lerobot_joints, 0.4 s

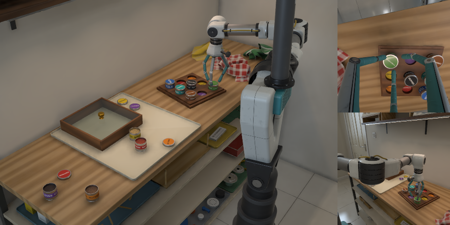R joints 109 90 -112 99 90 -83 -30, 439 -626 68, 0 3 -100, 78 63 2, 54, tips 0 -32 198, 30 16 200, -30 17 199. Torso joints 306. Base. Camera -211 1107 1047, 39 -75 -54, -89 -46 0
{"j1.pos": 109.2, "j2.pos": 90.1, "j3.pos": -112.1, "j4.pos": 99.3, "j5.pos": 90.0, "j6.pos": -82.8, "j7.pos": -30.0, "grip.pos": 31, "thumb_x.pos": 0.0, "thumb_y.pos": -32.0, "thumb_z.pos": 198.0, "index_x.pos": 29.5, "index_y.pos": 16.3, "index_z.pos": 199.6, "middle_x.pos": -29.7, "middle_y.pos": 17.0, "middle_z.pos": 199.1, "t1.pos": 305.5, "forward.pos": 0.0, "left.pos": 0.0, "turn_left.pos": 0.0}

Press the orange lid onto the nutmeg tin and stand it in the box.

{"j1.pos": 107.9, "j2.pos": 90.0, "j3.pos": -108.8, "j4.pos": 114.8, "j5.pos": 88.7, "j6.pos": -85.1, "j7.pos": -16.5, "grip.pos": 39, "thumb_x.pos": 0.0, "thumb_y.pos": -39.9, "thumb_z.pos": 199.1, "index_x.pos": 35.7, "index_y.pos": 19.9, "index_z.pos": 199.6, "middle_x.pos": -35.5, "middle_y.pos": 20.5, "middle_z.pos": 199.2, "t1.pos": 305.5, "forward.pos": 0.1, "left.pos": -0.2, "turn_left.pos": 0.0}
